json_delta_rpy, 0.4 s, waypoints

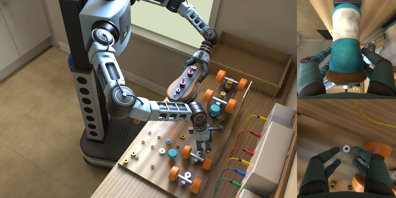R 566 -375 61, 34 0 -94, 0 -100 0, 28, tips 19 -23 131, 19 22 131, -19 23 131, -19 -23 131. L 466 -52 155, -28 -77 -57, 94 -34 0, 66, tips 19 41 131, 19 -41 131, -19 -42 131, -19 42 131. Base. Camera 418 -1084 1118, -11 65 -75, 98 19 2

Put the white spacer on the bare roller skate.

{"right": {"position": {"x": 32.6, "y": 0.7, "z": -23.3}, "rotation": {"roll": -0.3, "pitch": -0.3, "yaw": 0.0}, "grip": 0.26, "thumb": {"thumb_x": 0.0, "thumb_y": -0.6, "thumb_z": 0.0}, "index": {"index_x": 0.0, "index_y": -0.2, "index_z": 0.0}, "middle": {"middle_x": 0.0, "middle_y": 0.1, "middle_z": -0.1}, "ring": {"ring_x": 0.0, "ring_y": -0.2, "ring_z": -0.1}}, "left": {"position": {"x": 0.5, "y": 0.1, "z": -0.2}, "rotation": {"roll": -0.1, "pitch": 0.0, "yaw": 0.0}, "grip": 0.46, "thumb": {"thumb_x": 0.0, "thumb_y": -28.7, "thumb_z": -5.9}, "index": {"index_x": 0.0, "index_y": 43.5, "index_z": -12.1}, "middle": {"middle_x": 0.0, "middle_y": 43.5, "middle_z": -12.1}, "ring": {"ring_x": 0.0, "ring_y": -43.8, "ring_z": -12.1}}, "base": {"forward": -0.1, "left": -0.1, "turn_left": 0.0}}
